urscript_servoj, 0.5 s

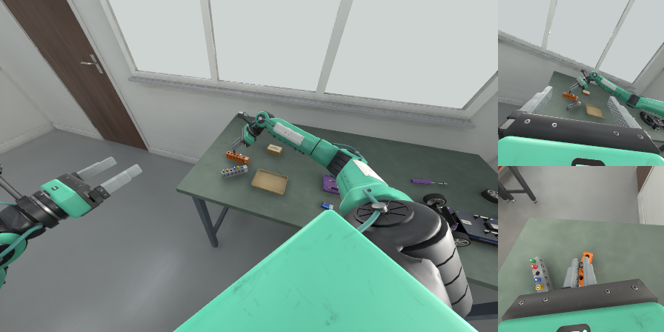R joints 46 52 -40 79 -86 63 -47, 715 -368 885, 40 58 -71, 82 -57 0, 9. L joints 37 37 -31 131 -112 42 13, 522 41 1129, 44 -90 -7, -87 -44 22, 110. Torso joints 610. Camera 122 -48 1404, 59 -41 -70, -57 -82 0
servoj([0.8012, 0.9099, -0.6964, 1.3751, -1.4946, 1.1047, -0.8283]) # right
rq_move(234) # right
servoj([0.6502, 0.6500, -0.5349, 2.2823, -1.9627, 0.7416, 0.2214]) # left
rq_move(0) # left
set_torso([0.610])

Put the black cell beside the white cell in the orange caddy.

servoj([0.7822, 0.9087, -0.6971, 1.3754, -1.4960, 1.0859, -0.8407]) # right
rq_move(254) # right
